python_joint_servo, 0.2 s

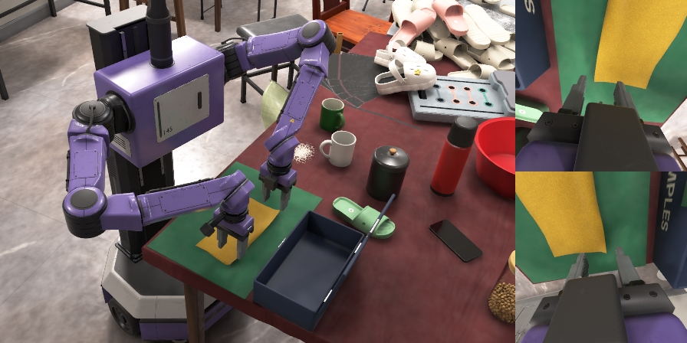R joints 82 43 93 108 -60 -110 1, 463 -135 63, -2 -1 -100, 99 16 -2, 50. L joints 121 25 52 113 -49 -70 10, 425 79 63, -2 0 -100, -99 -17 2, 50. Torso joints 593. Base. Camera 1109 -799 1114, -50 58 -65, 73 68 4
right.servo_j([1.426, 0.757, 1.630, 1.888, -1.041, -1.926, 0.020])
right.gripper.move(0.050)
left.servo_j([2.115, 0.444, 0.902, 1.965, -0.862, -1.224, 0.179])
left.gripper.move(0.050)
torso.move(0.593)
base.move(0.000, 0.000, 0.000)

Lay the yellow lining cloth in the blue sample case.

right.servo_j([1.378, 0.733, 1.598, 1.835, -1.055, -1.900, -0.020])
left.servo_j([2.025, 0.426, 0.887, 1.908, -0.854, -1.199, 0.125])
